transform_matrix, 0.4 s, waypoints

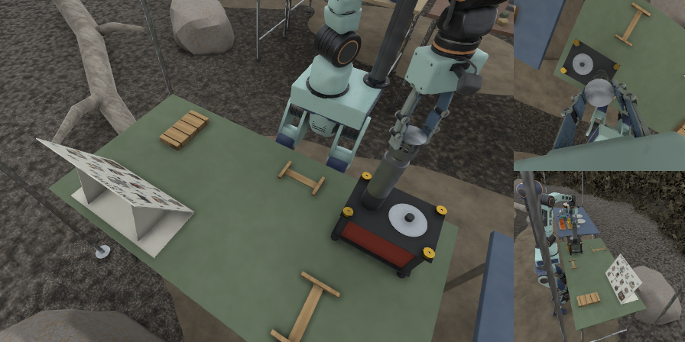R 332 293 435, 8 9 -99, 71 -71 -1, 55. Base. Camera 860 247 866, -50 -33 -80, -54 84 0
matrix: 0.703 0.707 0.075 0.332 0.702 -0.707 0.087 0.293 0.115 -0.008 -0.993 0.435; gripper: 0.055
base: 0.000 0.000 0.000

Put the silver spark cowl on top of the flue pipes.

matrix: 0.703 0.707 0.076 0.332 0.701 -0.707 0.088 0.293 0.116 -0.009 -0.993 0.416; gripper: 0.045
